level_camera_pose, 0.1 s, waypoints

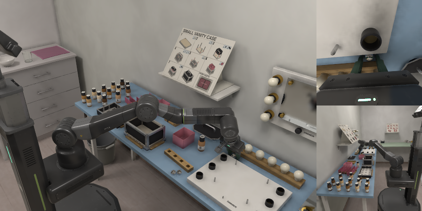R 376 892 1064, 29 92 28, -67 -1 74, 38. Base. Camera 908, 0 50 87, 100 0 0
R594723516529592528433499574038 B500500500

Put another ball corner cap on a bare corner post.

R594723516530591528433499574002
